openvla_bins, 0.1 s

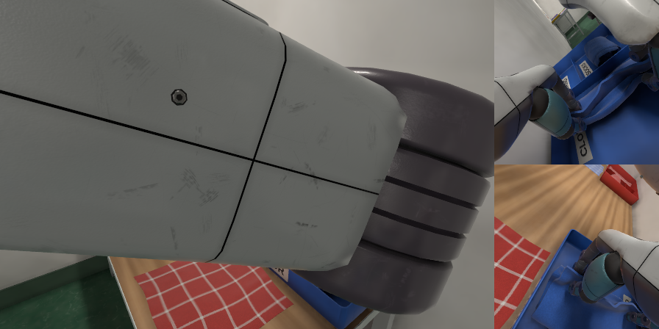R 44 163 747, 8 96 26, -58 -17 79, 5, tips 21 44 153, 30 68 155, 6 69 154. L 174 129 832, 16 94 31, -57 -17 81, 3, tips 22 -39 155, 30 -64 155, 8 -63 155. Base. Camera 477, 1 -93 -36

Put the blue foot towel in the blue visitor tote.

126 129 131 127 128 127 0 128 128 128 128 128 128 128 128 128 126 129 131 127 129 127 0 128 128 128 128 128 128 128 128 128 128 128 128
